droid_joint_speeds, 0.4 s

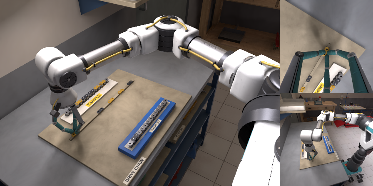R joints 99 23 -93 95 92 -89 72, 627 -23 36, 0 -1 -100, 100 -1 0, 6, tips 0 -10 200, 6 5 199, -8 7 199. Torso joints 273. Base. Camera 104 314 694, 43 -63 -65, -84 -54 -3

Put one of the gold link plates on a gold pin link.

[0.17, 0.42, 0.03, 0.72, 0.16, -0.05, 0.32, 1.00, 0.000, 0.000, 0.000, 0.000, 0.000, 0.000, 0.000, 0.000, 0.000, -0.001, 0.000, 0.000, 0.000]
